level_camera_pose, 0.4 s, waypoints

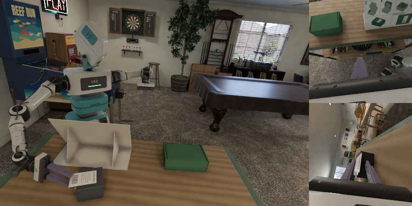R -328 643 578, 96 16 -24, -18 98 -5, 40. L -31 518 1201, 2 88 -47, -100 1 -3, 0. Base. Camera 1548, 3 38 92, 100 -9 0
R418661394596516476482598495040 L492630550502588453400501497000 B500500500

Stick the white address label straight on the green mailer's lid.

R418661394596516476482598495000
